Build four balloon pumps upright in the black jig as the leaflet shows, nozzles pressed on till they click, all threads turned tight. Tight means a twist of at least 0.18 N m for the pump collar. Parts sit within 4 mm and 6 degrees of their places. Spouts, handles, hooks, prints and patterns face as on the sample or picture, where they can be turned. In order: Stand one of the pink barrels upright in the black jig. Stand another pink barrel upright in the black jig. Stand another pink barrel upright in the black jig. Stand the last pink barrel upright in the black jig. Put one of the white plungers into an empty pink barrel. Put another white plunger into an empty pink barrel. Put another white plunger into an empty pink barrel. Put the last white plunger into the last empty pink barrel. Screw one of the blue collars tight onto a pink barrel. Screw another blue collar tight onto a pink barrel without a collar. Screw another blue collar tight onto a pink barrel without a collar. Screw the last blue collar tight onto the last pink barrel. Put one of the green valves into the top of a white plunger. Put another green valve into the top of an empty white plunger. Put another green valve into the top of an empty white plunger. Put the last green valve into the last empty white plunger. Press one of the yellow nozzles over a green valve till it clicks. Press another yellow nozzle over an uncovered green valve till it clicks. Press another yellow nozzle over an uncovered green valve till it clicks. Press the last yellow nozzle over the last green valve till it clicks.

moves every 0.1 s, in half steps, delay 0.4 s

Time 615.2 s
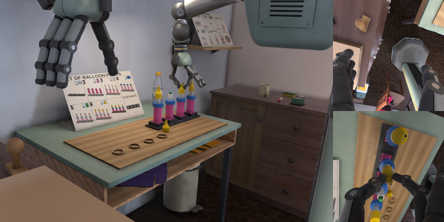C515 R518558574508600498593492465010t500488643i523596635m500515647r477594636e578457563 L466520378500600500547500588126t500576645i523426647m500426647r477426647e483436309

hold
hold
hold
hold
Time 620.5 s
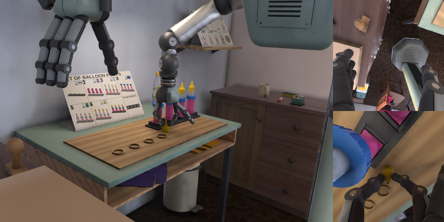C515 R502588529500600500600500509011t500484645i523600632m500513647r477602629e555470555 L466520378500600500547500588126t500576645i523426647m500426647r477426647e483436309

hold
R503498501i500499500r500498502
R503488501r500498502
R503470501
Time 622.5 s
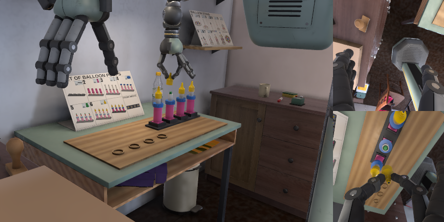C515 R505543549502600498598498479008t500485645i523592637m500511647r477592638e571446561 L466520378500600500547500588126t500576645i523426647m500426647r477426647e483436309

R502510499i500498501m500488495r500504497
Rt500508497i500496502m500487494r500503498
Rt500509496i500496503m500485493r500502499
Rt500510496i500495503m500484492r500500499
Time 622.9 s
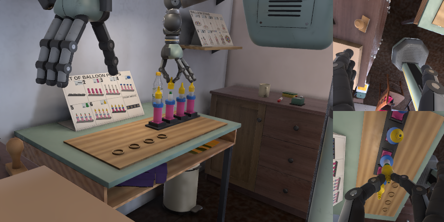C515 R506550558504600498594496467008t500486645i523592637m500511647r477592638e571449561 L466520379500600500547500588126t500576645i523426647m500426647r477426647e483436309

Rt500511496i500494503m500483492r500498501
R500502500501500497500i500494503m500482492r500496503
R499506498502500495500i500494503m500481491r500493504
R499510498500500496500
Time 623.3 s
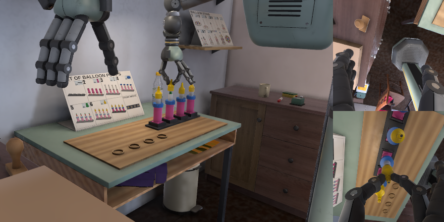C515 R506551558503600498594496467007t500486645i523589639m500511647r477593637e571450561 L466520378500600500547500588126t500576645i523426647m500426647r477426647e483436309

R502514499i500496502m500483492r500497502
R502518499499500498500t500510496r500495502
R502520499m500484493
R503520501t500509496r500497501
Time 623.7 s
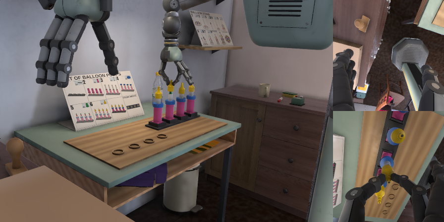C515 R506552558506600499594494467006t500487645i523582643m500511647r477589640e569450561 L466520378500600500547500588126t500576645i523426647m500426647r477426647e483436309

R505520502r500496502
R506524504
R507530505t500510496m500481491
R507532505t500513495m500477489
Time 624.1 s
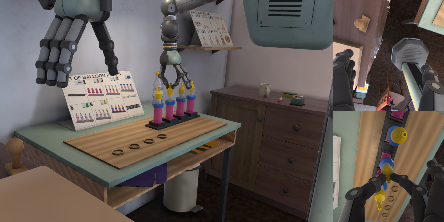C515 R506556558507600498594493467007t500487645i523579645m500511647r477582643e567452560 L466520378500600500547500588126t500576645i523426647m500426647r477426647e483436309

R509534505t500509497i500502499m500483493r500502499
Rt500504499i500506497m500488497r500507497
Ri500510495m500488497r500511494
Ri500511494r500511493
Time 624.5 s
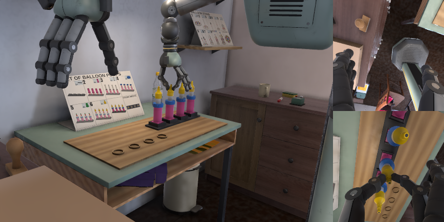C515 R506557558507600498594493467008t500487644i523579645m500513646r477578645e566453560 L466520378500600500547500588126t500576645i523426647m500426647r477426647e483436309

Ri500509494r500509494
Ri500507496r500507496
hold
R509520500
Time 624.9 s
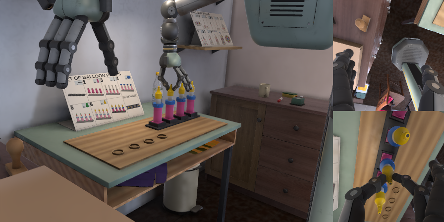C515 R505558559507600498594493467009t500488643i523584642m500515647r477584642e566453560 L466520378500600500547500588126t500576645i523426647m500426647r477426647e483436310

R508512498t500502500m500489497r500501499
R505508497t500501500m500496499r500499500
R504504496t500500499m500501500
R504502496t500499500r500502498
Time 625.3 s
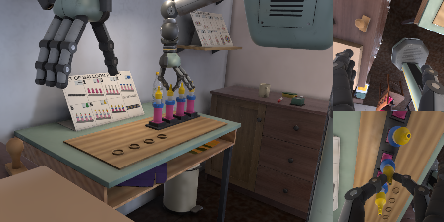C515 R505558559507600498594493467009t500489643i523595636m500515647r477595636e566453560 L466520378500600500547500588126t500576645i523426647m500426647r477426647e483436309

Rm500501500r500503498
Rt500498500m500502500r500503498
Rt500496500m500504500r500503498
R504494498t500491501i500502498m500508500r500504497
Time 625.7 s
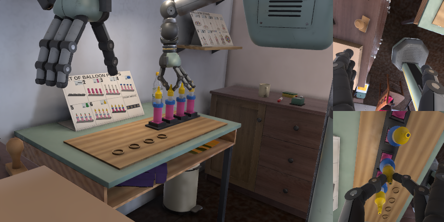C515 R505558558507600498594493467010t500488643i523594636m500516647r477591639e566453560 L466520378500600500547500588126t500576645i523426647m500426647r477426647e483436309

R504482498t500488502i500504496r500507494
R502462499t500489503i500506495m500503500r500508494
R502444499t500495502i500507495r500507494e504472498
R502434499t500499501i500505496m500498500r500506494e505466497
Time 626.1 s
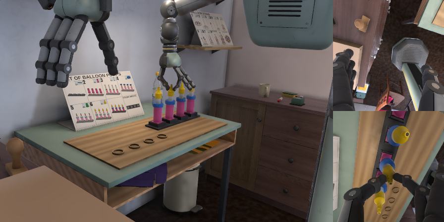C515 R506558558507600498594493467012t500487642i523594636m500517647r477593638e566453560 L466520378500600500547500588126t500576645i523426647m500426647r477426647e483436309

R502430499r500503497e507464496
R502436499i500501499r500502498e504462494
R500446500e498462492
R502462499i500502498e496472493
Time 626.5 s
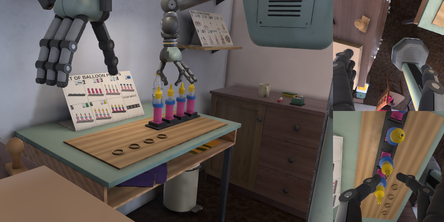C515 R506550558507600498594493467029t500476645i523600631m500523647r477599632e568449561 L466520378500600500547500588126t500576645i523426647m500426647r477426647e483436309

R502474499
hold
R503496501
hold
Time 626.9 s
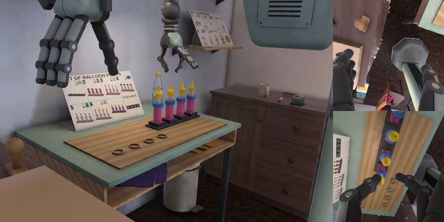C515 R506537558507600499594493467027t500477645i523601631m500521647r477602629e570441560 L466520378500600500547500588126t500576645i523426647m500426647r477426647e483436309

hold
hold
hold
hold
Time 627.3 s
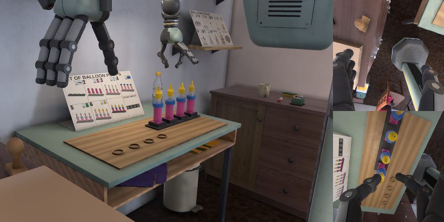C515 R506533558507600498594493467027t500477645i523601631m500521647r477602629e571439559 L466520378500600500547500588126t500576645i523426647m500426647r477426647e483436309

hold
hold
hold
hold
